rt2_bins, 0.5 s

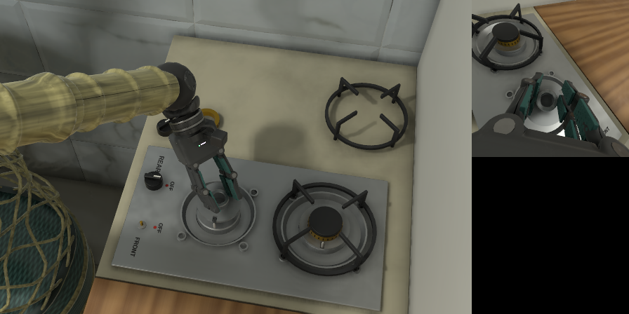R 742 -28 91, 48 -42 -77, -66 -75 0, 38. Camera 923 -630 1156, -14 54 -83, 97 24 0

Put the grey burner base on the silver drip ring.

0 127 128 119 126 128 128 191
